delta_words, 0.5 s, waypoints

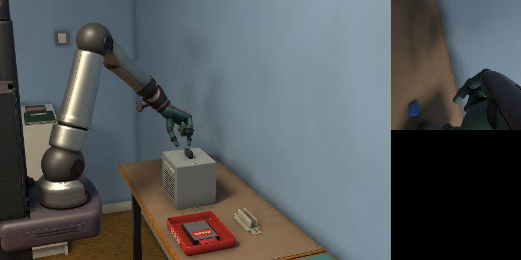R -38 523 1562, 24 82 -53, 79 15 60, 21, tips 15 22 124, 15 72 125, 6 43 74, -10 40 66, -22 39 60. Camera 1493, 0 29 96, 100 -1 0

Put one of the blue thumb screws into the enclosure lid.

R right 2 down 90 near 5 tipnear 5 cw 16 tipright 13 open 1t500500500i500500500m500500500r500500500l501500499
